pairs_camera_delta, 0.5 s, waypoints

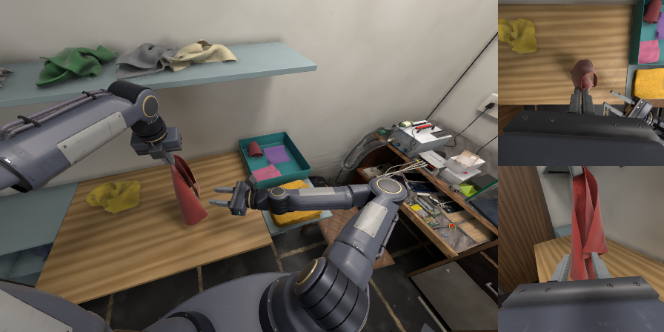R -120 105 645, -96 -3 28, 21 -72 66, 41. L -243 -17 556, -6 50 86, 98 -14 15, 2. Base. Camera 1571, 0 -68 -73

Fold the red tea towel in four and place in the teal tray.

R: position x=+0 y=+0 z=+0 | L: position x=-1 y=-3 z=+3 rotation rx=+5.4 ry=-2.6 rz=-2.5
